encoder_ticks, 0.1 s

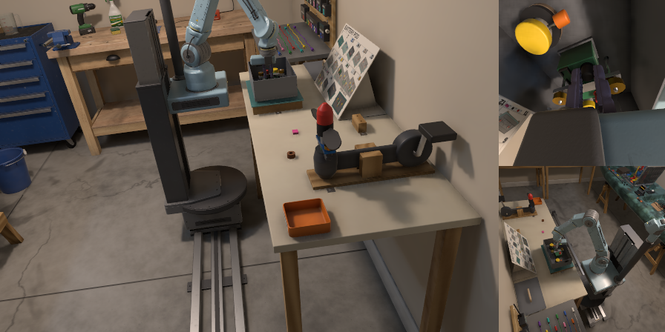R joints 33 22 -7 122 -7 42 47, 378 -256 944, 0 -1 -100, -99 17 0, 15. Torso joints 500. Base. Camera 219 -1947 1539, 1 85 -52, 99 -8 -11
2425,2298,1972,3434,1965,2527,2579,15,500,0,0,2048

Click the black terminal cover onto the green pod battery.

2431,2315,1977,3442,1980,2501,2578,0,499,0,0,2048
